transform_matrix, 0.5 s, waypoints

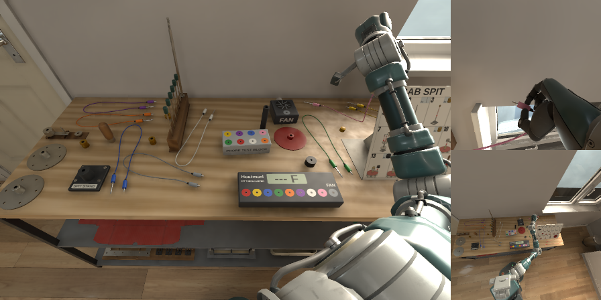R 444 -759 341, 1 -92 -38, 89 -16 42, 1, tips 19 34 106, 19 56 107, 7 45 63, -10 43 55, -22 42 51. Base. Camera 118 -46 594, 57 -33 -76, -51 -86 0
matrix: 0.448 0.894 0.009 0.444 0.344 -0.163 -0.925 -0.759 -0.825 0.418 -0.380 0.341; gripper: 0.001; thumb: 0.019 0.034 0.106; index: 0.019 0.056 0.107; middle: 0.007 0.045 0.063; ring: -0.010 0.043 0.055; little: -0.022 0.042 0.051
base: 0.000 0.000 0.000

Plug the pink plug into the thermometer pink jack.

matrix: 0.498 0.746 -0.442 0.413 0.004 -0.512 -0.859 -0.799 -0.867 0.426 -0.258 0.405; gripper: 0.000; thumb: 0.019 0.042 0.102; index: 0.020 0.048 0.103; ring: -0.010 0.042 0.056; little: -0.021 0.040 0.052
